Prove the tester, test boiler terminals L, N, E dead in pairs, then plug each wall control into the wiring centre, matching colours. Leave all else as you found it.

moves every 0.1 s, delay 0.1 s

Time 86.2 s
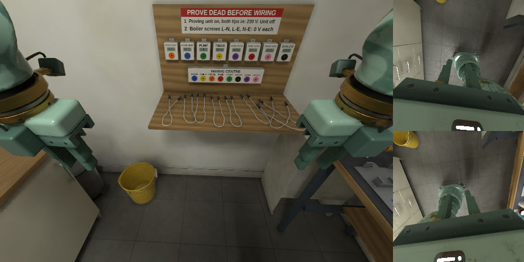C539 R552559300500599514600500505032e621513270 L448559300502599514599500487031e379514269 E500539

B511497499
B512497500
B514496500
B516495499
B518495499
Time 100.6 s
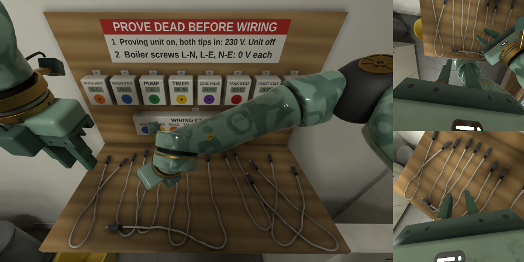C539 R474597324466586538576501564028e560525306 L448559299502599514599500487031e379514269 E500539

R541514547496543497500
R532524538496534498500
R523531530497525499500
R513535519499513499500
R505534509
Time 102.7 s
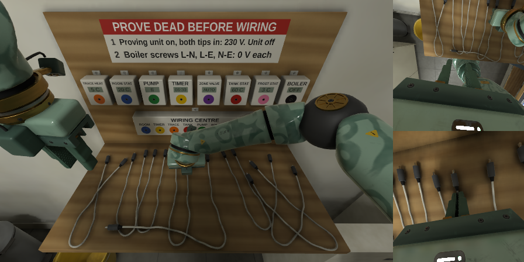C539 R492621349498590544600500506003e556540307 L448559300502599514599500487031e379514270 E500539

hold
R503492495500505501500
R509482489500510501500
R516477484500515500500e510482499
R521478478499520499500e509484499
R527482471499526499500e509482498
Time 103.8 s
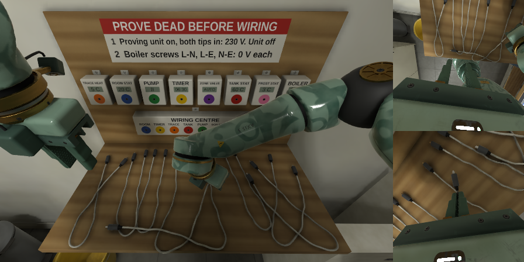C539 R515608325528590534577501436003e564528306 L448559299502599514599500487031e379514269 E500539

R534506461499534500500
R531509464499531500500
R525514471499525499500
R518519478500518499500
R513521484500513499500
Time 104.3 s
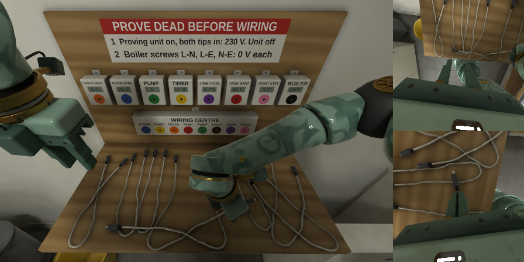C539 R530613307541590515533501406003e572532306 L448559299502599514599500487031e379514269 E500539

R510520486499511500519
R506512492500506500500e506514500
R502504497500502500500
hold
hold
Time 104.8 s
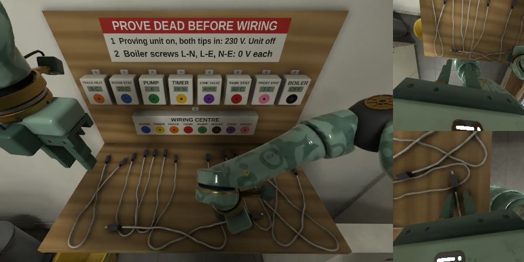C539 R534619302543590509520500402022e575540306 L448559299502599514599500487031e379514269 E500539

hold
R500498500500500500505
R500491500
R500483500500500500504
R500480500
R501481499
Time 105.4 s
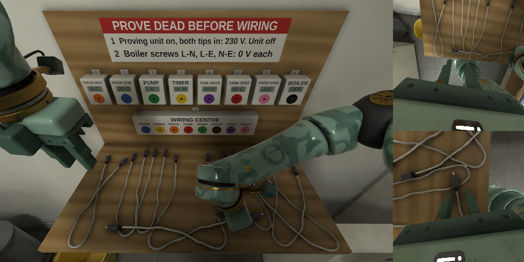C539 R534616302543590509520500402032e575537306 L448559299502599514599500487031e379514269 E500539

R500488499
R500496500
hold
hold
R500486500 L508517518504499500500
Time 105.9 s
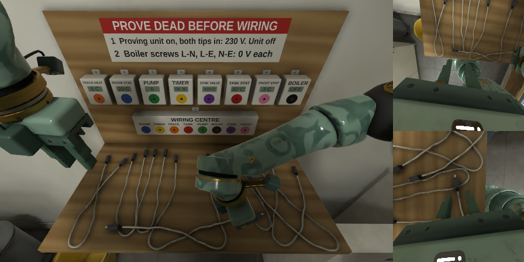C539 R534611302543590509520500402032e576533305 L448559299502599514599500487031e379514269 E500539

R500471500 L516534536507498500500
R501464500500498501500 L519541544508498499500
R503463500500494501500 L520541544509498499500
R507461499499483503500 L519541543509497499500
R512460499498472505500e535471481 L519541542509497499497
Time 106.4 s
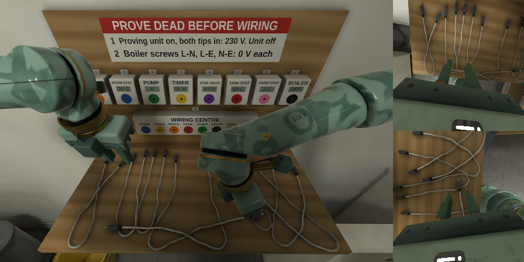C539 R535595302541590512528501404032e579523303 L457577318502597526600500490031e385522281 E500539

R515463499496466506500 L520541543510498499500
R516466498495463507500 L520541543510498500500
R516469497494462506500 L517541541509498500500
R516469496494462505500 L514539538508498499500
R516468496493461504500 L510537532506499499500
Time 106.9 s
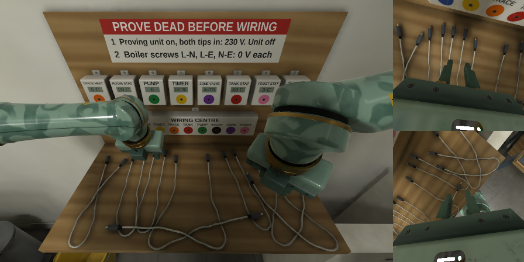C539 R543576302517596524581500442032e602511289 L467599341502592540600500494028e397538294 E500539

R516468495492462503500 L505533525
R517468495492462501500 L502532520502500500500
R516470495493464500500 L500529517
R510481496495477500500 L499518510
hold
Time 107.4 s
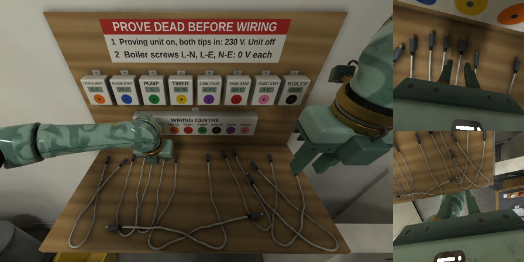C539 R551560299498599515600501505032e620510270 L469616354502590543600500495028e404550297 E500539

hold
hold
R500500500500500500500
hold
L501501501500500500497
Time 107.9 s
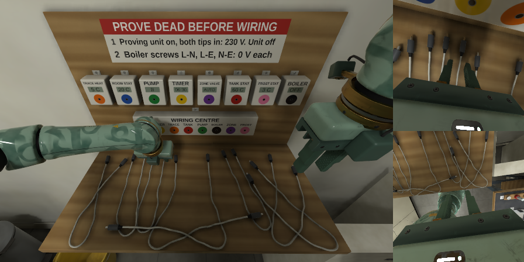C539 R551560299498599514600501508032e621511269 L469616354502590544600500495028e404552297 E500539

L501502502
L501503503
L502503504
R500499499 L502503504500500500496
L501503503
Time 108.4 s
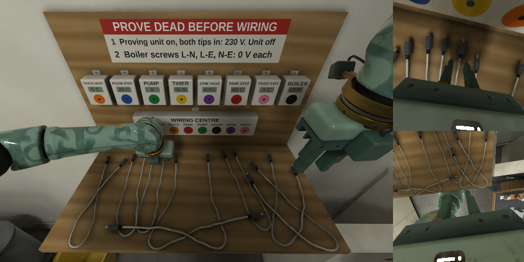C539 R551560299498599514600501508032e621511269 L470618356502590544600500495021e406552298 E500539

L500504502
L500504502
L500505502
L500505502
L500505502
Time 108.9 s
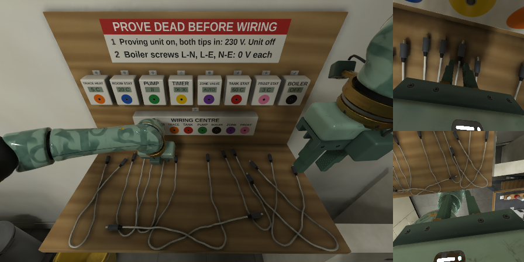C539 R551559299498599514600501508032e621511269 L470620357502590544600500495021e407554298 E500539

L500500500
hold
hold
hold
hold
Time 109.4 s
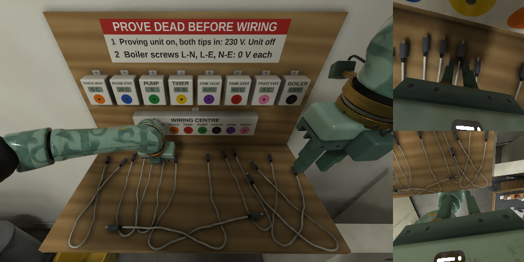C539 R551559299498599514600501508032e621511269 L470620357502590544600500495021e407554298 E500539

hold
L500500500500500500479
hold
hold
hold
hold
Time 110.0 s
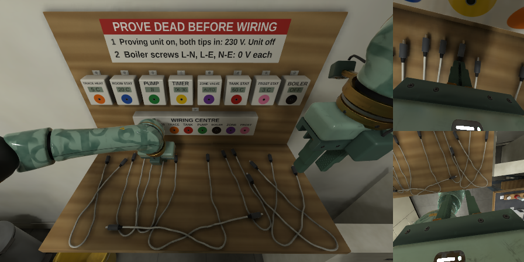C539 R551559299498599514600501508032e621510269 L470620357502590544600500495003e407554298 E500539

hold
L505494490500504500500
L512489480500509500500
L517485475500513500500
L522483474500516499500
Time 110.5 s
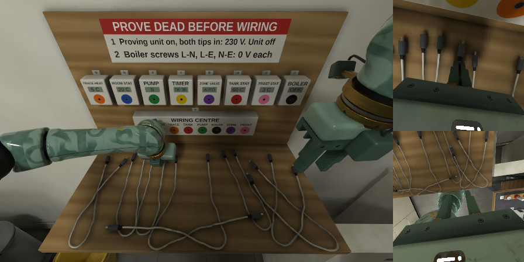C539 R551559299498599514600501508032e621510269 L472618353505590543599500488003e406553298 E500539

L529480475500521499500
L536479474500527500500
L540482472500529500500
L541487469500530499500
L539495466500530499500
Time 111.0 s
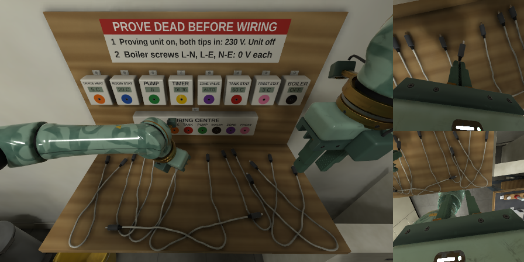C539 R551559299498599514600501508032e621511269 L489608339522590538586501448003e407550299 E500539

L538501463500530500500
L535505465500527500500
L532508468500525499500
L526514473499520499500
L518519480500515500500
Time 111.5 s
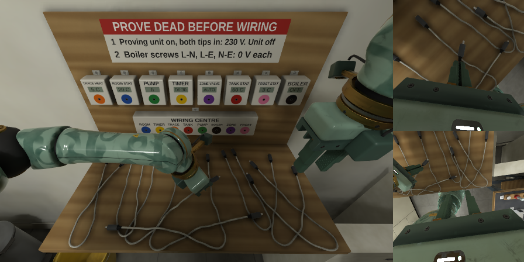C539 R551559299498599514600501508032e621510269 L508609320538590521547501412003e415553302 E500539

L514522485500511500500
L511520489500508500519
L506512493500505500500
hold
hold
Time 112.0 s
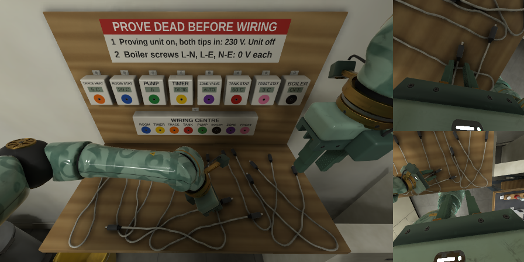C539 R551559299498599514600501508032e621510269 L516619312542590513529500404022e421561302 E500539

hold
hold
L500498500500500500505
L500491500
L500483500500500499504
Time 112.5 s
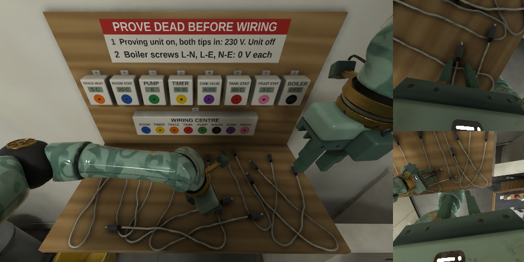C539 R551559299498599514600501508032e621510269 L516619312542590513529500404027e421561302 E500539

L500480500
L500481499
L500487499
hold
hold
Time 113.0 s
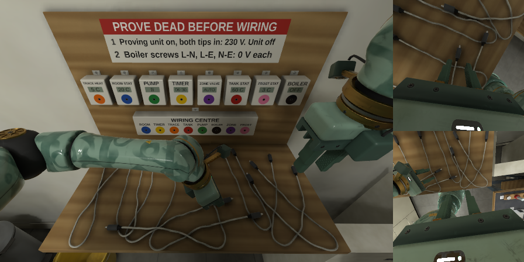C539 R551559299498599514600501508032e621511269 L516610313542590513529500404032e420555303 E500539

hold
R487513516503501500500 L500485500
R474527532506502500500 L500471500
R468533538506502501500 L497465500500499501500
R468534538507502501500 L492463498499496501500
R468533538508502501500 L479462495499489502500
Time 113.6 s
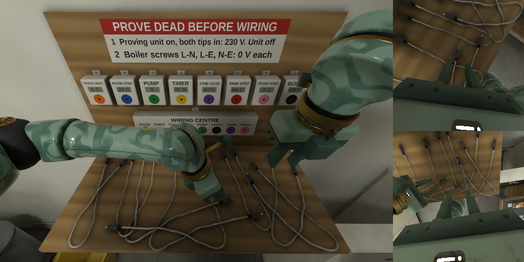C539 R543569310498598520600500506032e613512279 L515601313542590513530500404032e420548304 E500539

R468533538507501501500 L464465493498482504500
R467532538507501501500 L453470492496478506500
R468533538508502500500 L447473491495475506500
R469532537508502500500 L446474490495474506500
R469532537507502501500 L445474489495473506500
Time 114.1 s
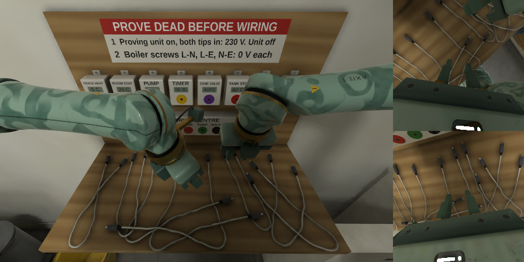C539 R526587330499595532600500503032e595520296 L495583309529593521559500420032e407528298 E500539

R471532536507501501500 L446474489494473506500
R475533534507501501500 L446474489493473505500
R483533529 L445474488493473504500
R491531523503501500500 L445474487493474503500
R497529520502500500500 L446473487492474503500
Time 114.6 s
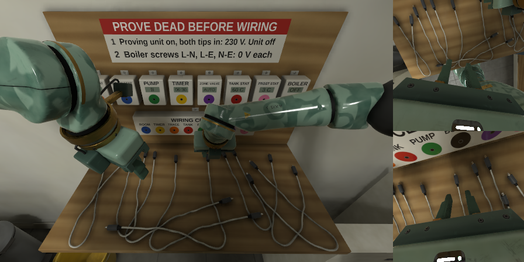C539 R512604349499591541600501500032e578532305 L466569304510597522591499459032e389512280 E500539

R500526516 L450475488492475502500
R501517510 L469485493495484502500
L489495497
L499499500499499501500
hold
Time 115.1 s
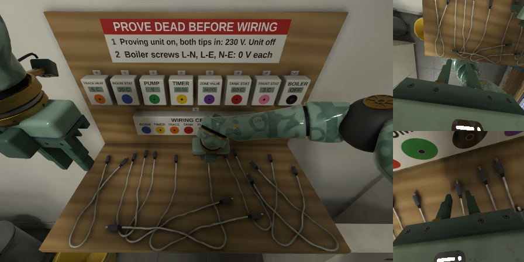C539 R511615356499591542600501500032e574540306 L446559299502599515600499491032e378510265 E500539

R500500500500500500496
R500505503
R500510505
R501512506
R501512505 L500500499
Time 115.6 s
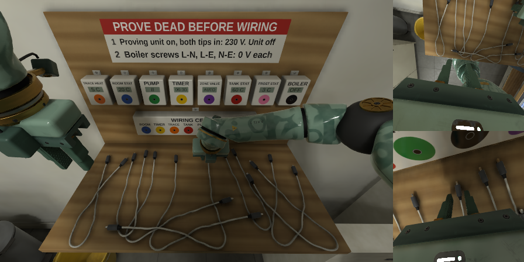C539 R511618357499591542600501501028e573542306 L446559299501599514600500491032e378509265 E500539

R500507503 L500500499
hold
R500501501501500500472
hold
R499501500
